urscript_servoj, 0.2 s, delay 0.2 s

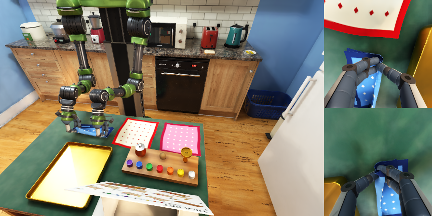R joints -18 11 103 -13 -76 -162, 571 -90 827, 0 0 -100, -100 3 0, 0, tips 0 -4 141, 12 7 144, -12 7 145. L joints -17 12 102 -11 -76 -164, 576 92 828, 0 0 -100, 100 0 0, 0, tips 0 4 141, 12 -6 144, -12 -8 144. Torso joints 561. Base. Camera 1140 531 1534, -77 -12 -63, -16 99 0
servoj([-0.3085, 0.1996, 1.8007, -0.2223, -1.3344, -2.8247]) # right
rq_move(255) # right
set_thumb([0.000, -0.004, 0.141]) # right
set_index([0.012, 0.007, 0.144]) # right
set_middle([-0.012, 0.007, 0.145]) # right
servoj([-0.2968, 0.2116, 1.7884, -0.1998, -1.3276, -2.8614]) # left
rq_move(255) # left
set_thumb([0.000, 0.004, 0.141]) # left
set_index([0.012, -0.006, 0.144]) # left
set_middle([-0.012, -0.008, 0.144]) # left
set_torso([0.561])
set_base([0.000, 0.000, 0.0000])

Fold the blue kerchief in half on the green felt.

servoj([-0.3027, 0.2145, 1.7615, -0.2200, -1.3076, -2.8247]) # right
set_thumb([0.000, 0.013, 0.131]) # right
set_index([0.012, -0.008, 0.136]) # right
set_middle([-0.012, -0.008, 0.137]) # right
servoj([-0.2915, 0.2254, 1.7474, -0.1985, -1.2972, -2.8598]) # left
set_thumb([0.000, -0.012, 0.132]) # left
set_index([0.012, 0.007, 0.138]) # left
set_middle([-0.012, 0.007, 0.137]) # left
set_base([0.000, 0.000, -0.0002])
